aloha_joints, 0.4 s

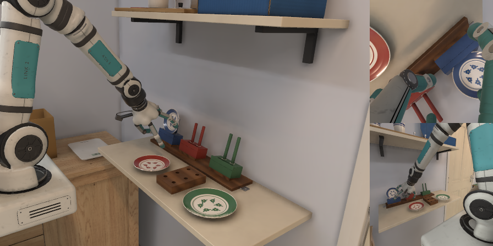R joints -15 4 131 19 9 -2, 568 151 106, 56 20 -80, 83 -9 56, 95, tips 0 -2 143, 78 -25 147, 48 66 147, -48 66 147, -78 -25 147. Torso joints 671. Base. Camera -75 -838 534, 59 74 -32, 79 -61 4
[-0.264, 0.077, 2.281, 0.340, 0.152, -0.030, 0.60, 0.000, -0.002, 0.143, 0.078, -0.025, 0.147, 0.048, 0.066, 0.147, -0.048, 0.066, 0.147, -0.078, -0.025, 0.147, 0.671, 0.000, 0.000, 0.000]

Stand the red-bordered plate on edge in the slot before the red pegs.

[-0.212, 0.094, 2.173, 0.089, 0.535, 0.159, 0.60, 0.000, -0.003, 0.143, 0.078, -0.025, 0.147, 0.048, 0.066, 0.147, -0.048, 0.065, 0.147, -0.078, -0.025, 0.147, 0.671, 0.000, 0.000, 0.000]
